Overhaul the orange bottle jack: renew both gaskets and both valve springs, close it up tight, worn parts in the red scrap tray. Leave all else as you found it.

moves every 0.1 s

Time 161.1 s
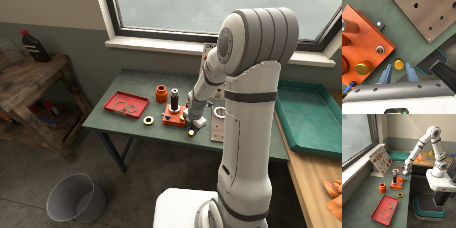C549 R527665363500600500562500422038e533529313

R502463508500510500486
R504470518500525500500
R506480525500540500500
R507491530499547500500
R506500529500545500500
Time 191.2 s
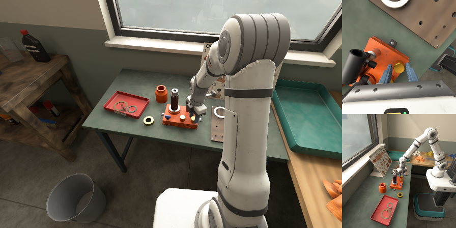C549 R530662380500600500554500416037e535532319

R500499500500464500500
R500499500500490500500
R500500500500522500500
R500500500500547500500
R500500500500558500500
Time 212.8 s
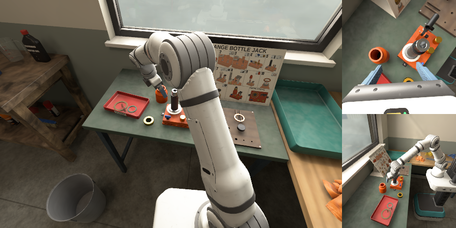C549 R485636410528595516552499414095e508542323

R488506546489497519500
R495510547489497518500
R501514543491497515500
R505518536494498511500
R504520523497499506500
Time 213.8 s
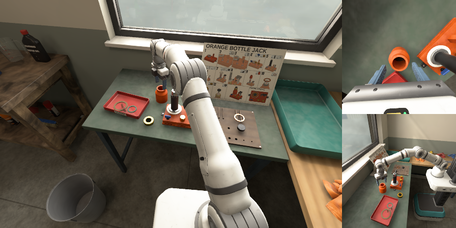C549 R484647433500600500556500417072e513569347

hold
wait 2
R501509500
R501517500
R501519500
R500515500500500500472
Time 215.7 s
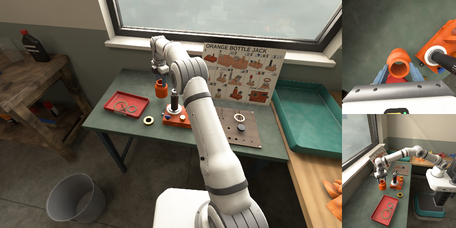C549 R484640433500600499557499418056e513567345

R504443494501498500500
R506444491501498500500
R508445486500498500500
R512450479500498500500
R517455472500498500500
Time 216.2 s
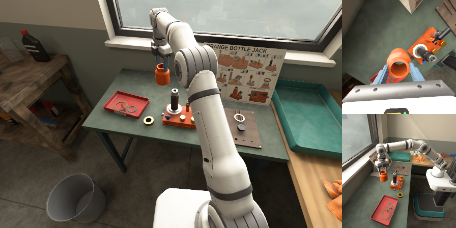C549 R488612427500600500559500420056e517554338

R522462465500498500500
R524471460500498500500
R525479458
R524486460500499500500
R519502469500499500500
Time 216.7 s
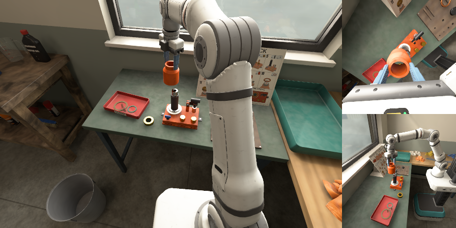C549 R501598407500600500562500421056e525532317

R513519479
R506537490
R502547496
R500552499
R500552500
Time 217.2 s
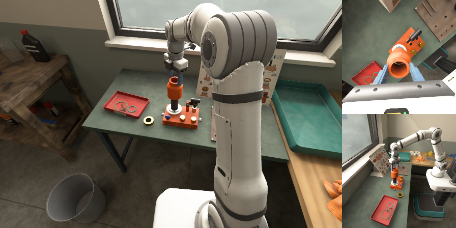C549 R504619401500600500562500422056e527531315

R500547500
R500540500
R500528499
R500519500500499500500
R500513500
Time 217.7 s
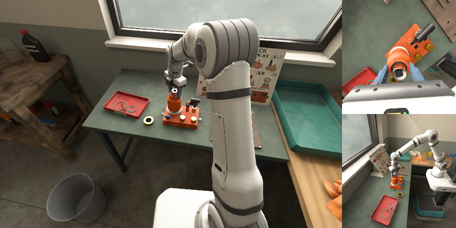C549 R504638401500600500562500422056e525536321

R500510500500500500500
R500505500
hold
hold
R500500500500500500510
R500500500500500500509
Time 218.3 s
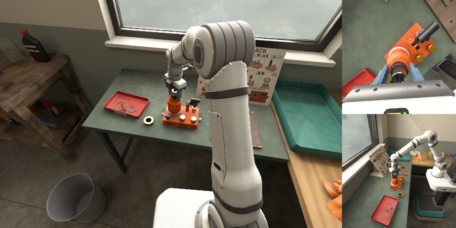C549 R504642401500600500562500422056e525537323

hold
hold
hold
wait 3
R500488499
R501475499
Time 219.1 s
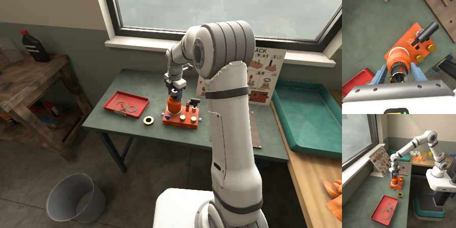C549 R504640401500600500562500422065e525536322

R504461499
R510453499500500500509
R522456497
R534466495
R545483494500499500500
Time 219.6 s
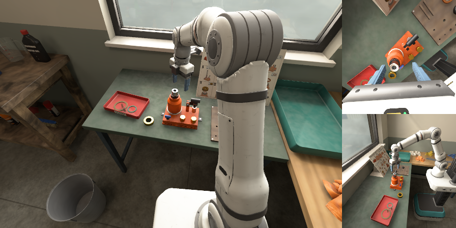C549 R513619400500600500563500422074e530530314

R552497493500498500500
R554508493500497500500
R553515493500495500500
R551519494500494499500
R551520494500495499500
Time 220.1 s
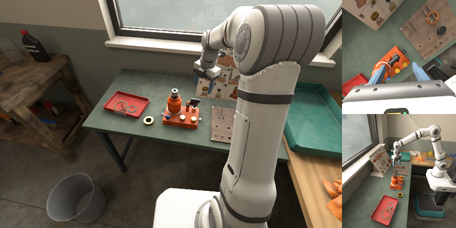C549 R541624396500600500568500427074e540527311

R551521493500495500500
R551522493500495500500
R550523494500495499500
R550523494500495499500
R550524494
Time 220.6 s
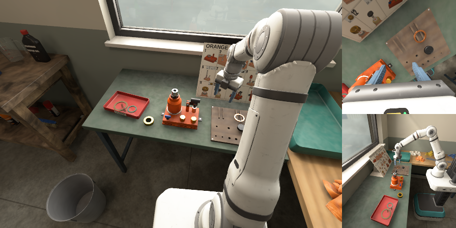C549 R568636393500600500575500433074e552530314

R549525493500498500500
R547527494
R545530494500500499500
R539534495
R531536496
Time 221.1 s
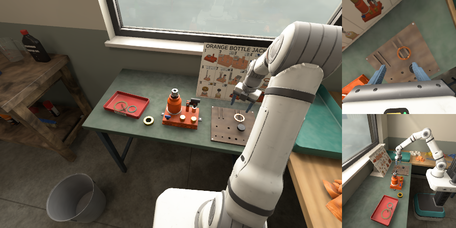C549 R592651390500600500575500434074e564537320

R519532498
R509525499
R502514500
hold
hold
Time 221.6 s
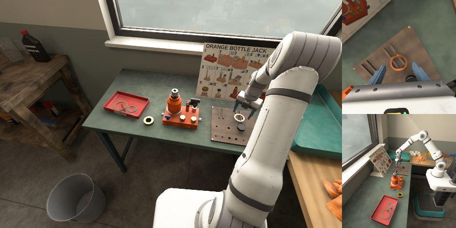C549 R598662389500600500575500434074e569543325

hold
hold
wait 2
R498509499498500504500
R497519498497500508500
R498523499498500506500
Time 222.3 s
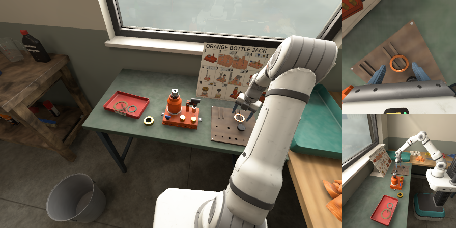C549 R597668389493600497575503434074e571546327

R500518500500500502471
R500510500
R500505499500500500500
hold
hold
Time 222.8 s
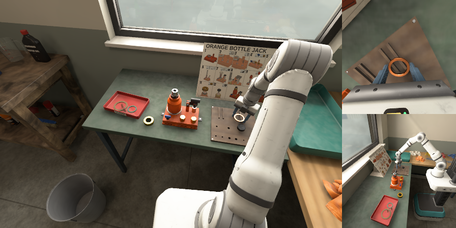C549 R597672389493600497575504434057e572548329

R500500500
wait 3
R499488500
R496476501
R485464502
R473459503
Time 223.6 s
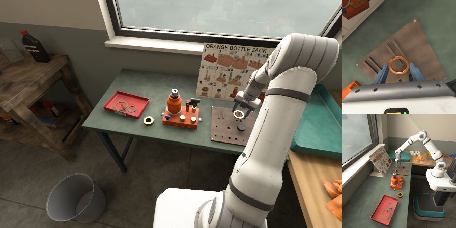C549 R594663389493600498575504434058e569544326

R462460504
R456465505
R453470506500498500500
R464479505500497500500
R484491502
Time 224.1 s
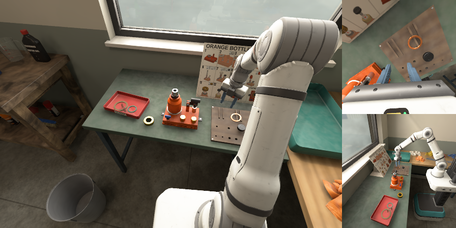C549 R572645392494600498577503436045e557534319

hold
hold
hold
R507500499501501499529
R516503498501503498500
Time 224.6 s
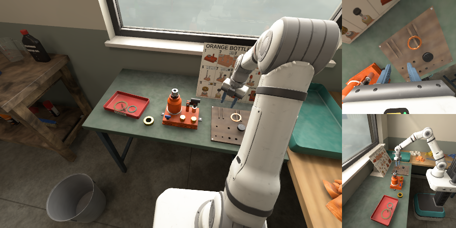C549 R573645392494600498577503436045e556534319

R528511497504507495500
R538520497506511491500
R540527497507513489500
R535531498507513489500
R522529499505509492500
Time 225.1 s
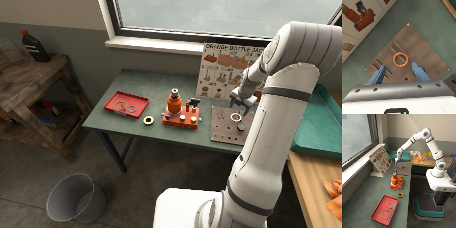C549 R592658390511599508562500422074e562537320

R509524499502504496500
R502514500
hold
hold
hold
hold
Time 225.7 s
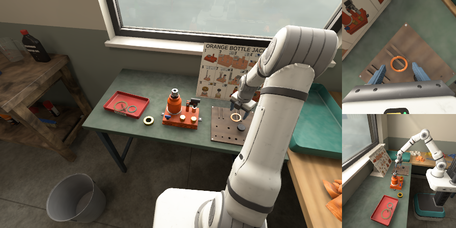C549 R593663391513599509561499421074e563539323

hold
hold
R500505499501512501500
R499510499501523501500
R499512500501523501500
R499512500501518501500
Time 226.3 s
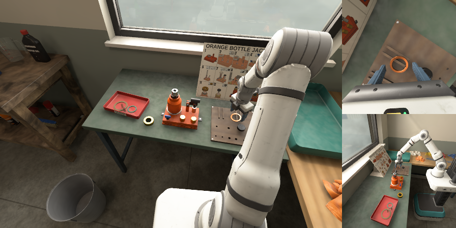C549 R593666390514599507540501408074e563541325

R500513500500511501500
R500511500500504500471
R500507500
R500503499
hold
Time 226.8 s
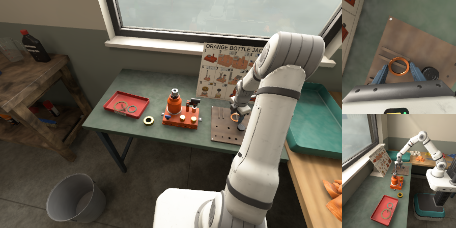C549 R593671390514599506531501405057e564544328

hold
hold
hold
R500489500
R497477501
R487465501
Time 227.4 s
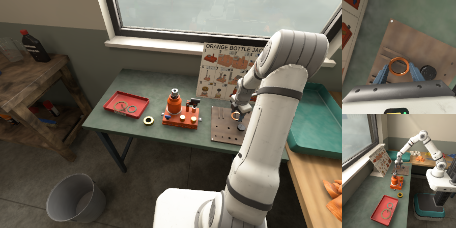C549 R593667390514599506531501405056e563541326

R476459503
R465460504
R459465505499499501500
R454469505499495502500
R452472506499491503500
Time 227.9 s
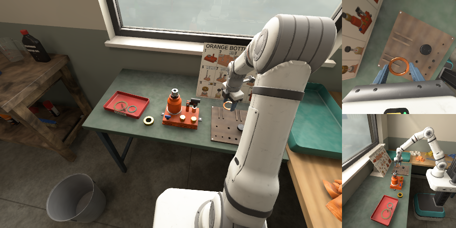C549 R577649392513599505532501405056e552532317

R451474506498488504500
R451475506497486505500
R450475506497485505500
R450475505497485505500
R450476505497486505500
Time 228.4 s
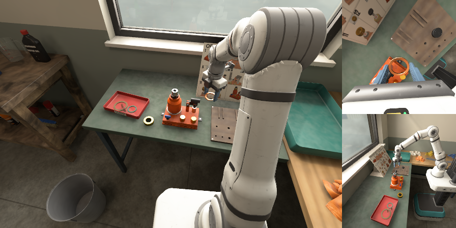C549 R548634396504600503556500417056e542529313

R450477506497487504500
R450477506497491503500
R449478506498495502500
R449481506
R450485506500499501500
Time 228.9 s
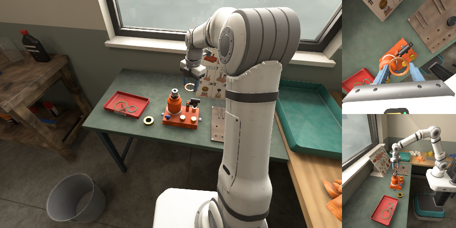C549 R520622399500600499568499426056e533529313

R455495506
R463505505
R477514503
R490518501
R498513500
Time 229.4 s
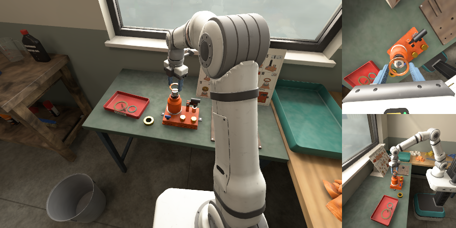C549 R504625401499600499568500427056e526533317

hold
hold
hold
hold
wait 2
R501507500497500503500
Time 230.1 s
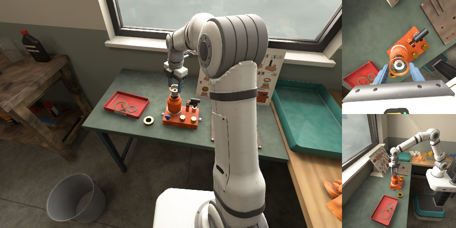C549 R504626401499600499568500427056e526533317

R501515501494500507500
R501518502492500508500
R501515501493500507500
R501510499496500504500
R500505500499500502500
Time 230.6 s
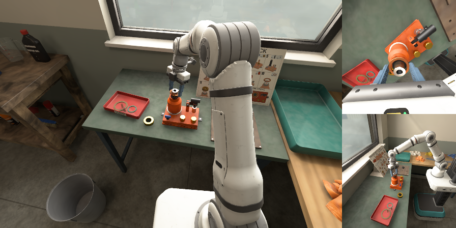C549 R505634401488599488568499427056e528538324

R499502499
R498501498
R498500498501500499500
R498500498502500498500
hold
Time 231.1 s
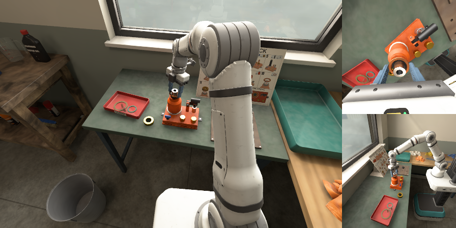C549 R504635401489599490568500427056e528537324

R500501499502500498500
R501503500503500496500
R500503501505500494500
R500504501505500495500
R501505500504500496500
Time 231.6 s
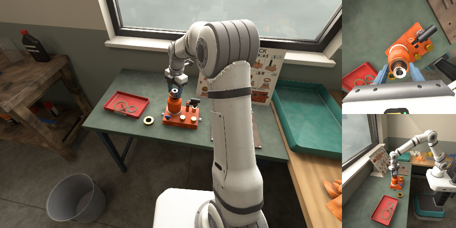C549 R504636401496600496568500427056e526536322

R501506501
R500505500
R500504500
hold
hold
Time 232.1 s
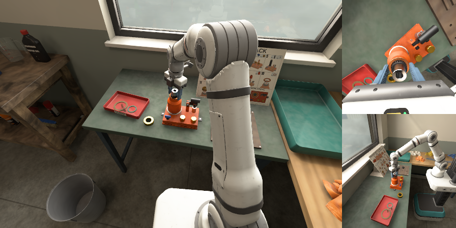C549 R504639401498600498568500427056e525536322

R500500500500500500510
R500500500500500500509
hold
hold
hold
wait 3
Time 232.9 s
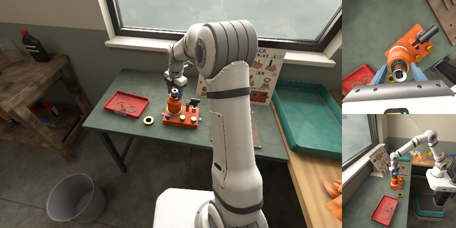C549 R504639401498600498568500427065e525536322

R500488499
R498477499
R490475495
R480484491500500500505
R469502487500497500500
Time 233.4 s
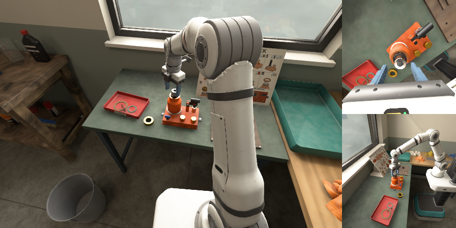C549 R500630399498600498568500427068e524534318

R461518484501492499500
R457528483501487499500
R457532482501484499500
R459536483501485499500
R462539484501487500500
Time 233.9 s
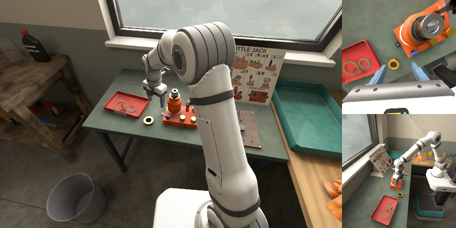C549 R478645390500600499583499444070e513537319

R469542487501492500500
R477543490
R487537495
R495528498
R499515499
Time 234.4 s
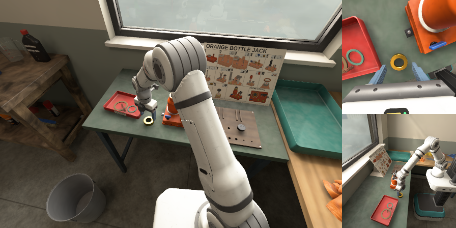C549 R468665385501600500586499450070e504545324

hold
hold
hold
hold
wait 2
R501509500
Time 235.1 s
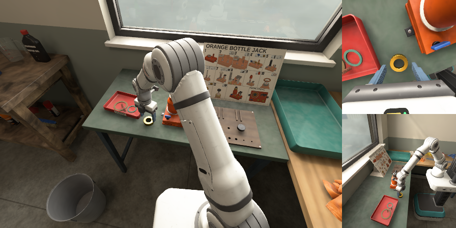C549 R468666385500600500586500449070e503546325

R501518500
R500521501
R500517500500500501474
R500510500
R500504500
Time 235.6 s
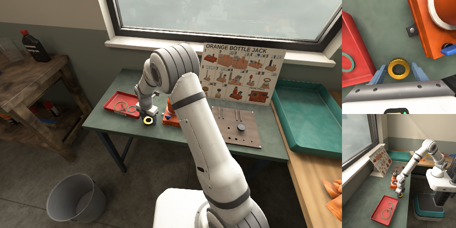C549 R468675386500600500586500449065e502550328

hold
hold
R500500499
hold
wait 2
R500488500
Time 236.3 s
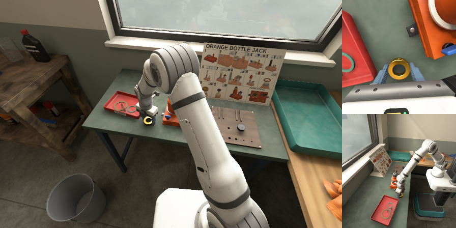C549 R468675385500600500586500449057e502550328

R501475500
R502459501
R505449502
R509444504498501501500
R513445505495502502500
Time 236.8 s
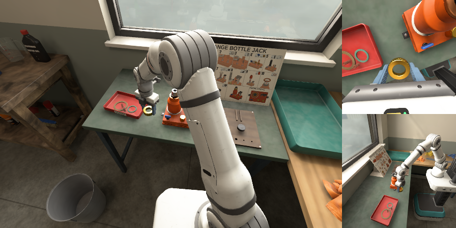C549 R471651387498600498586500449057e508540321

R520448508493503504500
R526452510493504505500
R532457512492504505500
R536462514492503505500
R539465517494502504500
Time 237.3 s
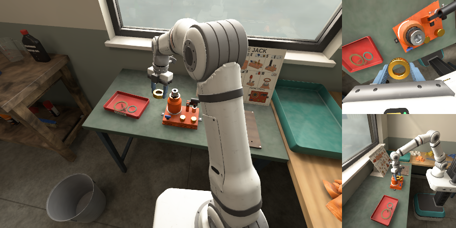C549 R486627393489598485582501443057e520535319

R541468518497502502500
R539476517
R535487515
R525506511
R515521507
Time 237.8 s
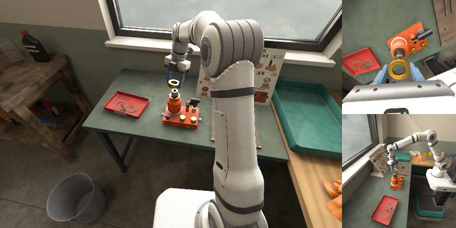C549 R503620401488598484582501442057e528536323

R506526503
R502523501
R500515500500500500500
R500508499
R499503499
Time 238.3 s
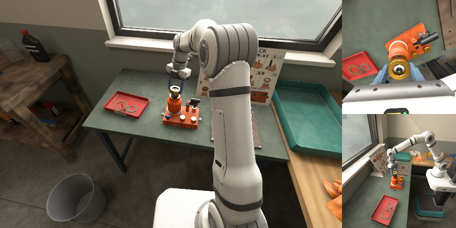C549 R505631401488598483582500442057e528539326

R498500498
R498500497501500500500
R498501497502500499500
R499500498503500497500
R500500500505500496500
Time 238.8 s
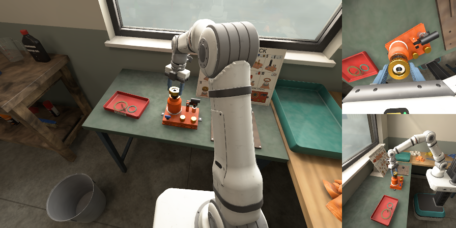C549 R504632400491599487582500442057e527538324

R500501501507500495500
R501502501509500494500
R501502501508500495500
R501503501506500496500
R501504501
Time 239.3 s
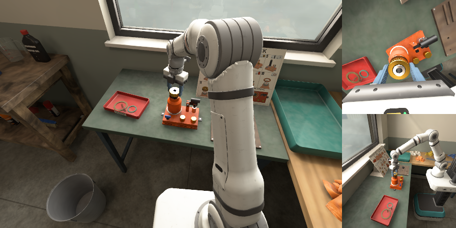C549 R504634401499600500582500442057e526534320

R500504500501500499500
R500504500
R500504500
hold
hold
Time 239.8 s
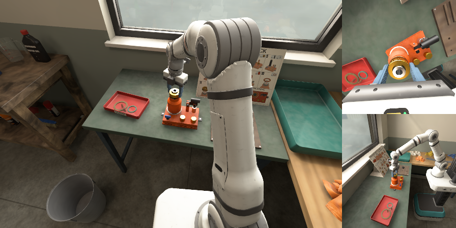C549 R504635401500600500582500442057e525535320

R500501500500525500500
R500501500500549500500
R500501500500559500500
R500501500500560500500
R500501500500561500500
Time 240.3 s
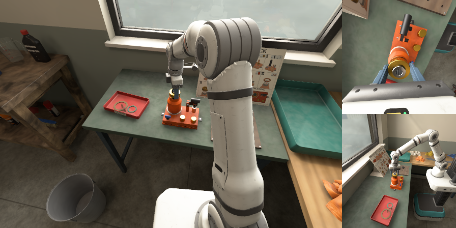C549 R505635401500600500506500400057e525535320

R499501500500561500500
R499501500501561500500
R499501500501561500500
R499501501501561500500
R499501501501560500500
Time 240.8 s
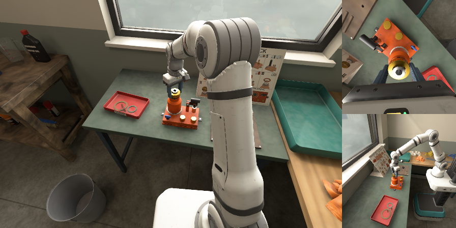C549 R504635400500600499413500451057e525535320

R499501501501560500500
R499501501501561500500
R499501501501561500500
R499501501501561500500
R500500502501561500500
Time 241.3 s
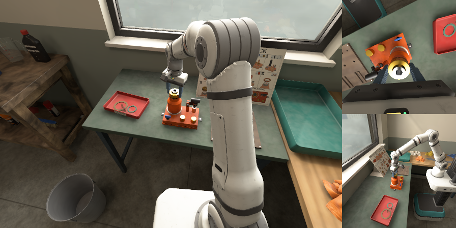C549 R504635400500600499412500547057e525535320

R500500502501560500500
R500500502501560500500
R500500502501560500500
R500500502501560500500
R500500502501561500500
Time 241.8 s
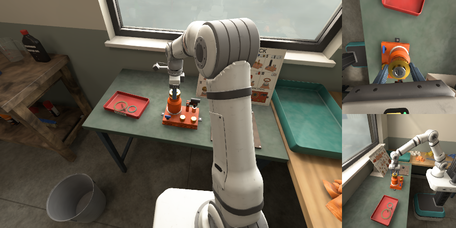C549 R504635401500600499514501599057e525535321

R501500501501561500500
R501500501501556500510
R501500501501536500508
R500500501501510500500
R500500500501478500500
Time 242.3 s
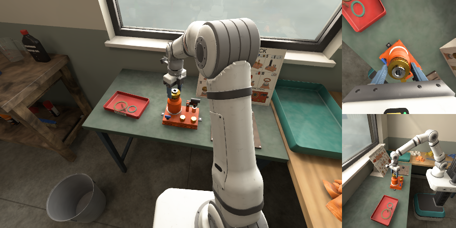C549 R504636401500600500568501574065e525535321

R500500499501453500500
R501500499500442499500
R501500499500440499500
R500500500500440500500
R500499500500440500500
